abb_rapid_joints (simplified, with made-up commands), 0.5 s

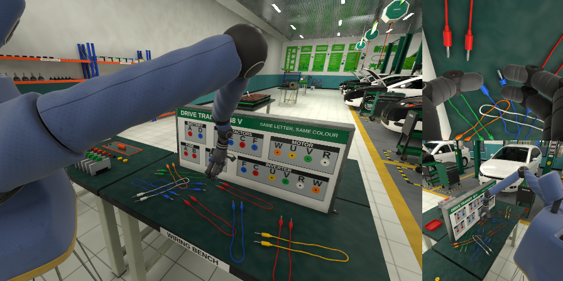R joints 114 11 -132 94 -42 27 -31, 786 47 106, -9 16 -98, -90 -44 1, 24, tips 0 -24 158, 15 22 160, -15 22 160. Torso joints 717. Base. Camera 257 -688 642, 53 78 -34, 83 -56 1
MoveAbsJ [114.3,10.9,-132.2,93.9,-42.0,27.5,-30.5], v10, fine, tool0;
g_MoveTo 24.0;
Set_thumb [0.0,-24.0,158.3];
Set_index [15.2,22.5,159.9];
Set_middle [-15.2,22.5,159.9];
Set_torso [717.5];
Set_base [0.0,0.0,0.0];

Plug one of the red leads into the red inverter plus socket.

MoveAbsJ [105.1,11.5,-127.1,84.3,-49.0,24.7,-40.8], v200, fine, tool0;
Set_thumb [0.0,-24.5,158.4];
Set_index [15.2,22.8,159.7];
Set_middle [-15.2,22.8,159.7];
Set_base [0.0,0.1,0.0];
